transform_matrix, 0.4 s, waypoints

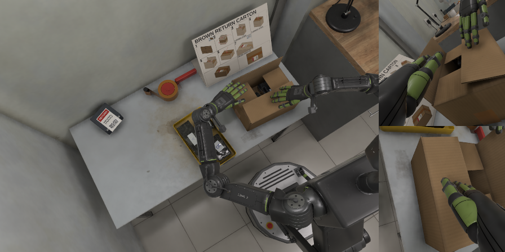R 421 -94 167, -19 -20 -96, 67 68 -28, 31, tips 56 104 74, 27 144 97, 3 156 98, -18 144 99, -40 123 85. L 563 172 176, 9 -37 -92, -26 89 -38, 30, tips 57 -103 74, 27 -143 97, 4 -153 102, -18 -145 98, -40 -123 85. Base. Camera 172 496 1482, 28 -7 -96, -45 -89 -6
right matrix: -0.713 0.675 -0.192 0.421 0.701 0.683 -0.205 -0.094 -0.007 -0.280 -0.960 0.167; gripper: 0.031; thumb: 0.056 0.104 0.074; index: 0.027 0.144 0.097; middle: 0.003 0.156 0.098; ring: -0.018 0.144 0.099; little: -0.040 0.123 0.085
left matrix: -0.962 -0.257 0.095 0.563 -0.273 0.887 -0.373 0.172 0.012 -0.385 -0.923 0.176; gripper: 0.030; thumb: 0.057 -0.103 0.074; index: 0.027 -0.143 0.097; middle: 0.004 -0.153 0.102; ring: -0.018 -0.145 0.098; little: -0.040 -0.123 0.085
base: 0.000 0.000 0.000

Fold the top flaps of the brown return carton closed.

right matrix: -0.714 0.668 -0.208 0.420 0.700 0.681 -0.214 -0.094 -0.001 -0.299 -0.954 0.160; gripper: 0.029; middle: 0.004 0.152 0.103; ring: -0.018 0.144 0.097
left matrix: -0.752 -0.656 -0.069 0.577 -0.618 0.737 -0.273 0.119 0.230 -0.162 -0.960 0.236; gripper: 0.029; thumb: 0.056 -0.104 0.075; index: 0.027 -0.142 0.098
